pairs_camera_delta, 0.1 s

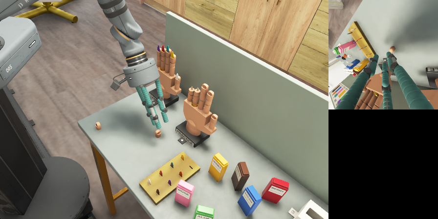R -17 38 808, 31 90 31, -75 3 66, 30. Base. Camera 682, 4 -70 -71

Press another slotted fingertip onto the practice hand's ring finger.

position x=+0 y=+0 z=+0 rotation rx=+9.0 ry=+6.1 rz=+7.9 | base forward=+0 left=+0 turn_left=+0.0
